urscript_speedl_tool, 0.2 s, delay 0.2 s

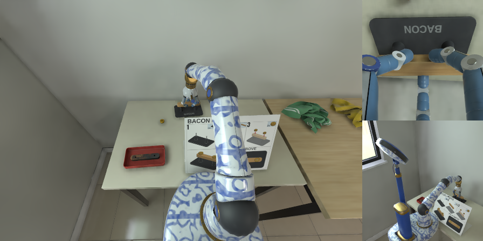R 53 658 656, -2 100 4, -91 -3 40, 32, tips 0 -23 145, 18 8 144, -24 15 146. Base. Head -1 52. Camera 1595, 0 79 62, 100 0 0

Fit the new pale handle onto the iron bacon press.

speedl(in_tool([0.000, 0.000, 0.020, 0.00, 0.00, 0.00]), a=5)
rq_move(225)
set_thumb([0.000, 0.000, 0.000])
set_index([0.000, 0.000, 0.000])
set_middle([0.000, 0.000, 0.000])
set_base([0.000, 0.000, 0.00])
set_head([0.00, 0.00])
